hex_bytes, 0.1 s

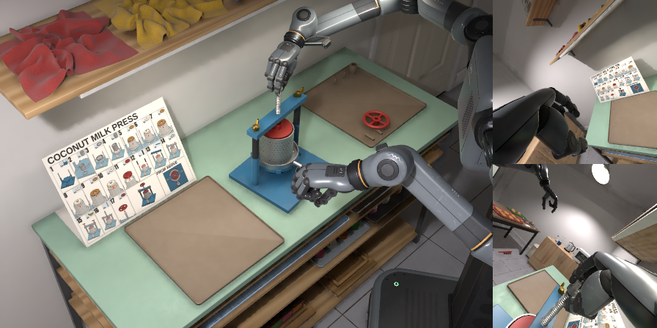R 94 1108 1445, -25 88 -40, -46 -47 -75, 26, tips 17 25 124, 25 68 125, 6 68 125, -13 40 66. L 134 1003 911, -33 94 7, 92 34 -20, 24, tips 17 -18 124, 26 -74 125, 6 -44 75, -13 -40 66. Base. Camera 2236, 0 70 71, 100 0 0

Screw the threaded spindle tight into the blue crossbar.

8008008007F8836797D858008138007FA7ED8008007F1800800800800800800800800800800BEC800800800800800800800800800800800800800800800
